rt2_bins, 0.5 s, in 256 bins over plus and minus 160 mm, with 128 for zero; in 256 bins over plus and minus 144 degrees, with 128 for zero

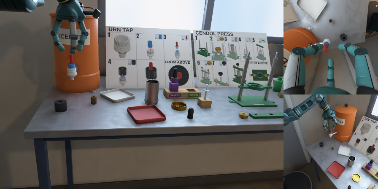R 563 10 205, 1 2 -100, -83 56 0, 51, tips 0 -34 152, 29 17 153, -29 17 152. Base. Camera -236 -262 334, 94 2 -34, 4 -100 5

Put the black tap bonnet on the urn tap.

0 85 137 59 133 135 116 166 128 128 128 128 128 128 128 128 128 128 128 128
